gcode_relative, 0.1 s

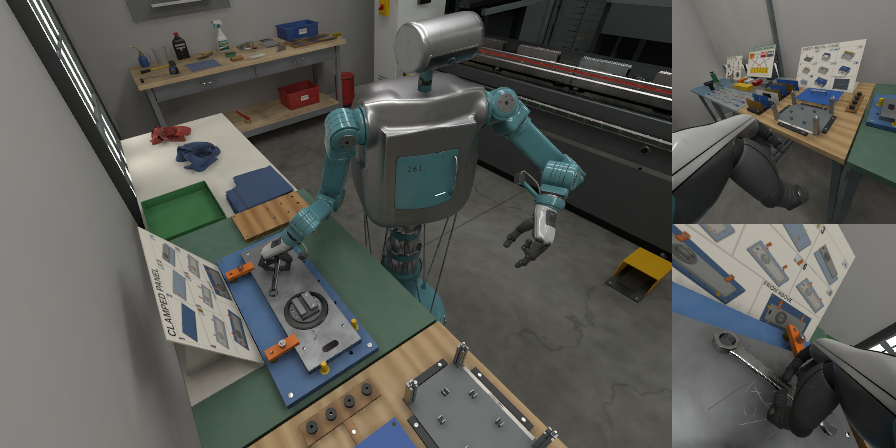R 191 -511 15, -1 -5 -100, -26 -97 5, 8, tips 17 31 105, 19 62 108, 6 45 62. L 441 114 172, -10 -49 -87, -98 19 1, 37, tips 15 -11 124, 15 -82 126, 6 -44 74. Base. Camera 962 -417 828, -75 11 -65, 20 98 -7

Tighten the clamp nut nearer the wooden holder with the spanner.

T1 G91 G1 X0.0 Y0.0 Z0.0 A0.0 B0.0 C0.0 S21.8
T1 M100 (thumb) -1.5 -5.6 0.2
T1 M100 (index) -1.4 6.7 -0.8
T1 M100 (middle) 0.0 -0.5 3.0
T2 G91 G1 X0.0 Y0.0 Z0.0 A0.0 B0.0 C0.0 S37.3
